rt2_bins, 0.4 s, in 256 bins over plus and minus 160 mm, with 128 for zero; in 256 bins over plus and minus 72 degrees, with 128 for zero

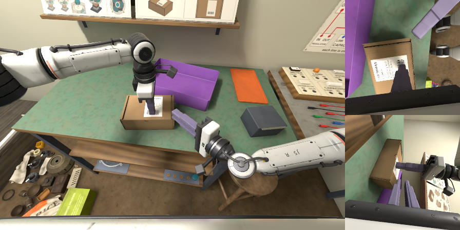R 455 -15 124, 76 63 -14, 12 7 99, 13. L 504 83 87, 0 0 -100, -100 -2 0, 0. Base. Head 0 52. Camera 144 0 516, 62 0 -78, 0 -100 0

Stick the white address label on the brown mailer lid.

0 128 102 152 128 128 128 176 129 133 170 128 128 127 175 128 128 128 128 128
